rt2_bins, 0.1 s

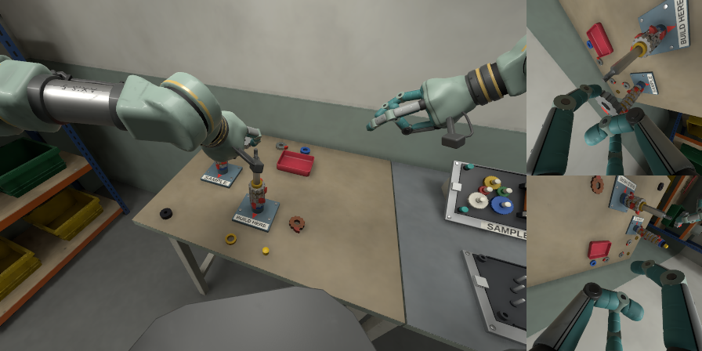R 482 -339 310, 51 50 -70, 50 49 71, 50, tips 0 28 102, 31 17 147, -31 18 147. L 525 -24 263, 65 -30 -70, -64 28 -72, 46, tips 0 -28 102, 29 -13 150, -30 -14 150. Base. Head -9 43. Camera 107 -15 554, 72 -11 -68, -15 -99 0

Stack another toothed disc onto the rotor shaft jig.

0 128 128 128 128 128 128 164 128 128 128 128 128 128 128 128 128 127 124 127 128 128 135 199 128 128 128 128 128 128 128 128 128 128 128 128 128 128
